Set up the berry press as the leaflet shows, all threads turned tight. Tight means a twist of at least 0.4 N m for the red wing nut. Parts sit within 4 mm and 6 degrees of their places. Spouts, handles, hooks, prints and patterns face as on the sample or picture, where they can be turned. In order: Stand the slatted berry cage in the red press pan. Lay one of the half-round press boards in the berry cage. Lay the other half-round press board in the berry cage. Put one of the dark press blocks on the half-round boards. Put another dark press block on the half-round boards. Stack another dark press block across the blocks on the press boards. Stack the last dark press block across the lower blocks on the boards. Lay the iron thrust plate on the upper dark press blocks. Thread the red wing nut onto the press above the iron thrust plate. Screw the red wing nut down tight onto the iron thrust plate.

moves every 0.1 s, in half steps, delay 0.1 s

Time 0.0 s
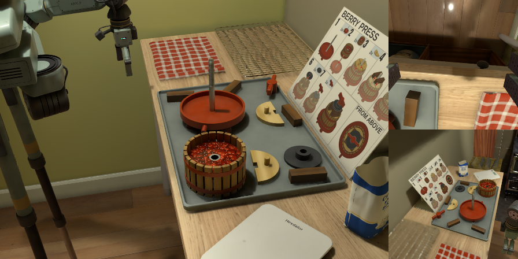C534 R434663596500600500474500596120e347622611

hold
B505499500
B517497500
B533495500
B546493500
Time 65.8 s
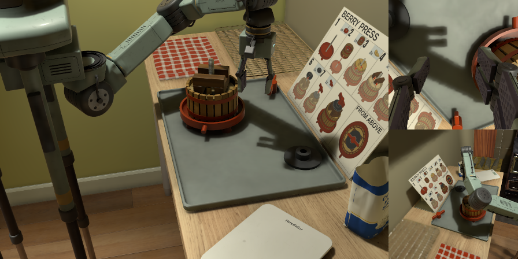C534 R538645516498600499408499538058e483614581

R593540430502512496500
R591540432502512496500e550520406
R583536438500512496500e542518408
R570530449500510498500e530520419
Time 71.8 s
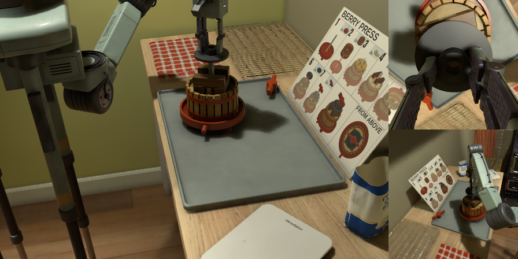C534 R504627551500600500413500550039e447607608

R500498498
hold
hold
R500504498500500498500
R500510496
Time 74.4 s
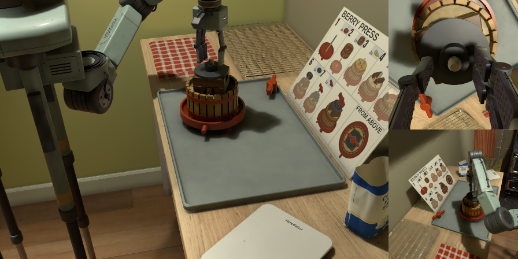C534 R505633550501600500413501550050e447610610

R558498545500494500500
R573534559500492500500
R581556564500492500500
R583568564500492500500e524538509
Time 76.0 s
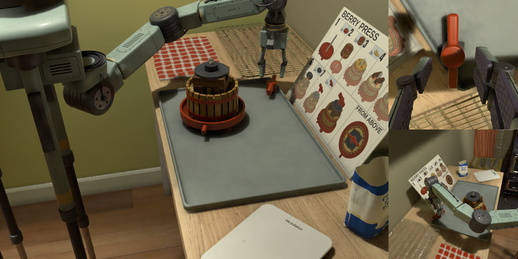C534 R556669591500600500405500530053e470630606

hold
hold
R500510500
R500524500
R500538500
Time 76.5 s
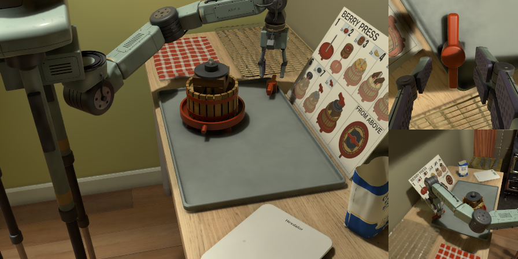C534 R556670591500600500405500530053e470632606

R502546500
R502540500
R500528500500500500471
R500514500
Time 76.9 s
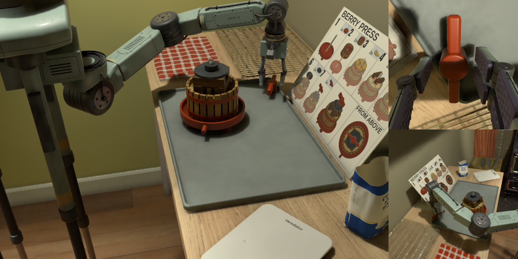C534 R556678591500600500405500530053e470636608

R500506500
hold
hold
hold
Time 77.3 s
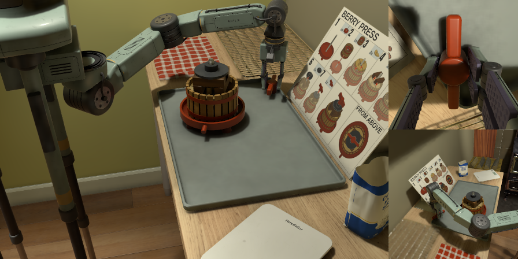C534 R556680591500600500405500530035e469637608

hold
hold
hold
R500488500
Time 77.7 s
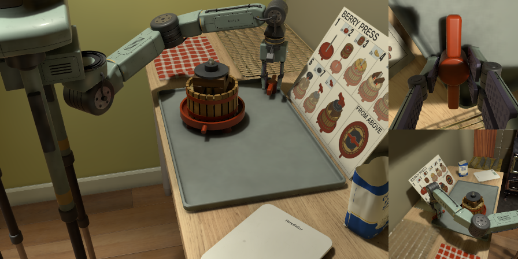C534 R556680591500600500405500530034e469637608

R498474498e498480496
R492452494500504500500e496470494
R482434493500508500500e490466496
R459424482500520500500e474466507
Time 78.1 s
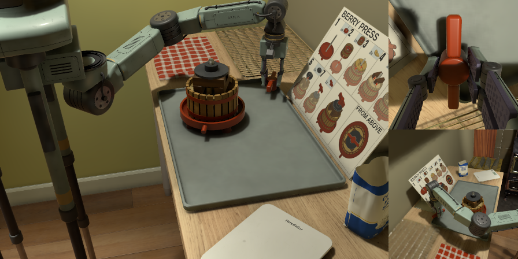C534 R555673590500600500405500532034e468632607

R439422473500534500500e461464516
R424424465500548500500e455468520
R420426461500558502500e455474518
R418430462500560502500e455472514
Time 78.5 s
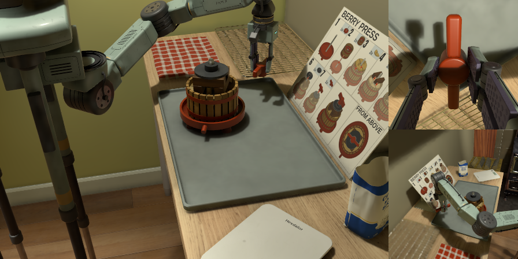C534 R544659585501600500415501553034e461626610

R414432462500562502500e444454510
R412432460498562502500e446456508
R414434460498560502500e460474506
R416436456500562502500e470484505
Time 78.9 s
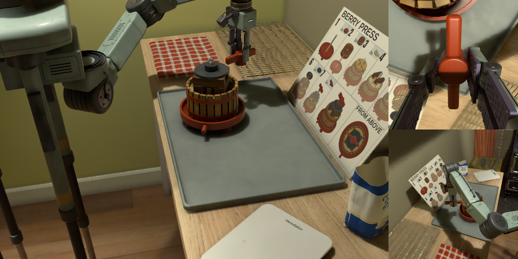C534 R526644577501600500447500585034e450618613

R418436452500562502500e472476499
R423438443500560502500e471460489
R433442435500558502500e477456483
R459458430498556502500e503464478
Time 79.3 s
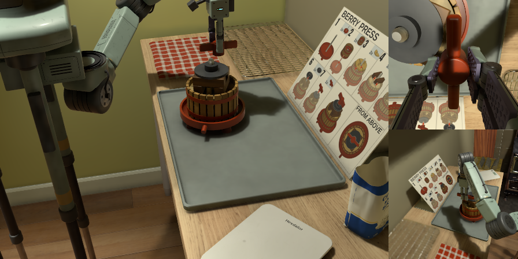C534 R508631566501600500490500600034e443612613

R483474429498552502500e525478475
R504490446500540502500e533492479
R511500467500524500500e527500487
R509502486498510500500
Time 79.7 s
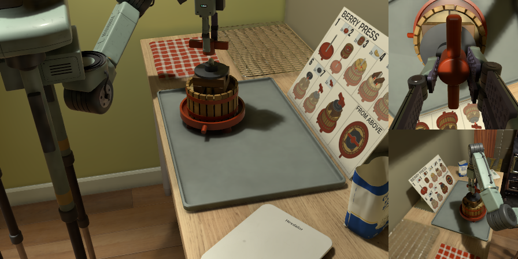C534 R503625552500600501527500596034e447607608

hold
R500498500
hold
hold
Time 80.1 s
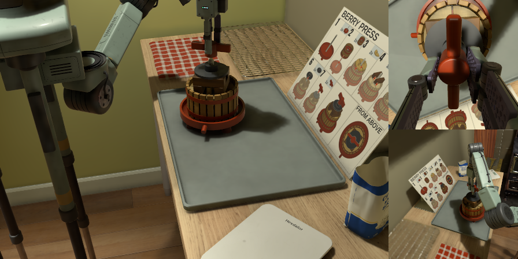C534 R504625550500600500531500595034e449607607

R500506500
R500514500
R500516502
R500514502
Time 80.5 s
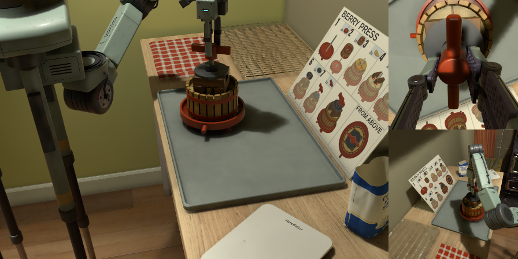C534 R504628550500600500531500595034e449608608

R500512500
R500510500500504500500
R500504500500528498500
R500504500500558500500e512518505
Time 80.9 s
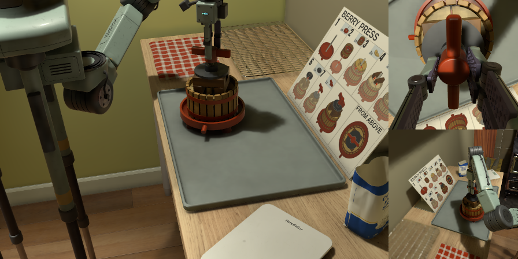C534 R504630551500600500538500592034e450611609

R500504500500586500500e506510504
R500504498500602500500e500504502
R500504498500610500500e500504502
R500504498500614500500e498502502
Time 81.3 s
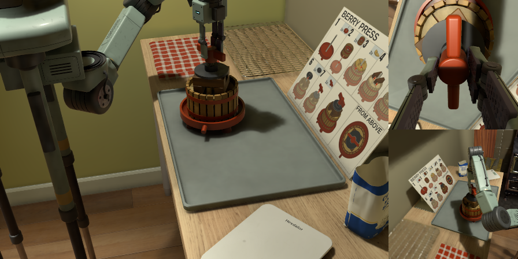C534 R504630551500600500589500545034e451612609

R500504498500614500500e498502502
R500504498500614500500e498502502
R500504498500614500500e498502502
R500504498500612500500e498502502
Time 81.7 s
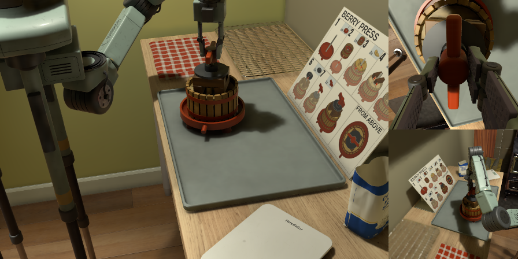C534 R504630551500600500596500473034e451612609

R500504498500614500500e498502502
R498504498500610500500e498502502
R498504498500596500500e498502502
R498504498500574500500e498502502
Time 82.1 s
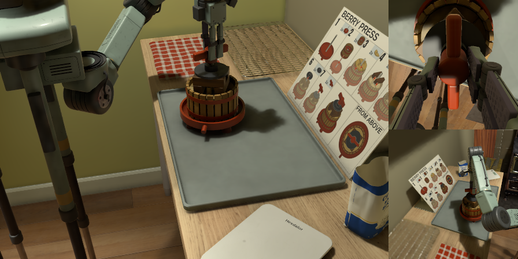C534 R504630551500600500539500408034e451612609

R498504498500542500500
R498504498500518500500
hold
hold
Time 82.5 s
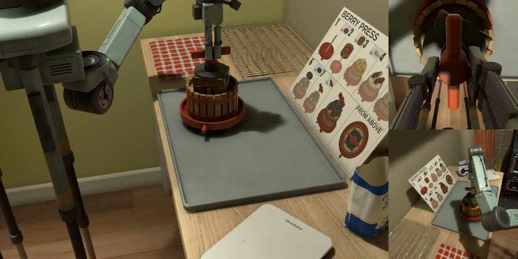C534 R504630551500600500521500402034e451612609

R500498500
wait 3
R500500500500500500540
R500500500500500500540
R500500500500500500540
R500500500500500500540
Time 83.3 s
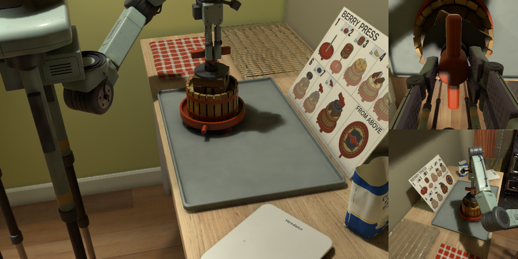C534 R504630551500600500521500402040e451613609

R500500500500500500540
R500500500500500500540
R500500500500500500540
R500500500500500500540
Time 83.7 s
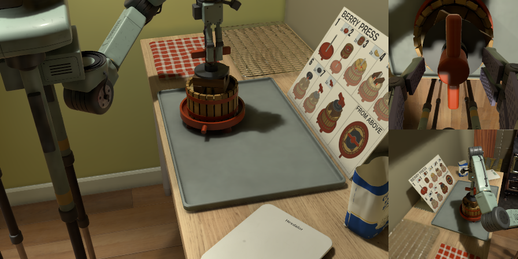C534 R504630551500600500521500402079e452613609

R500500500500500500537
hold
hold
hold
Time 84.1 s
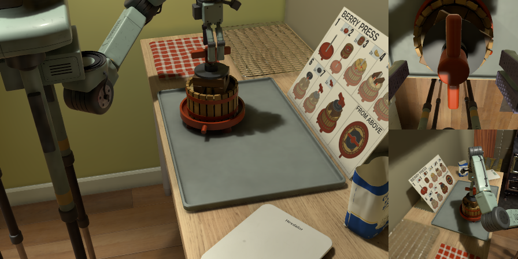C534 R504630551500600500521500402109e452613609

hold
hold
hold
R506502500
R514506497e504496496
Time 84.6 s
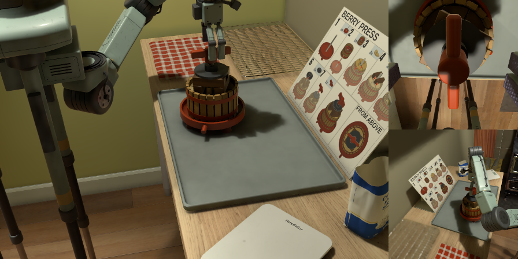C534 R505630551500600500521500402120e452613609

R528506489e513492487
R539504474e529490477
R544508458e543492468
R545514442500498500500e548492462
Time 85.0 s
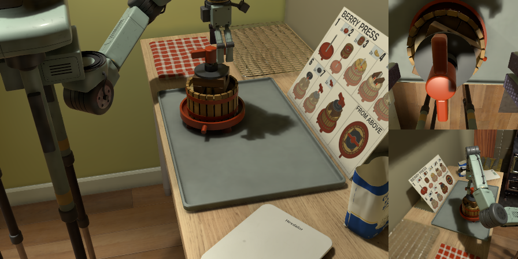C534 R511631547500600500521500402120e455611606

R535514432e544488460
R523508425500496498500e538484458
R495504424498492498500e523482467
R467502435498490500500e505482480
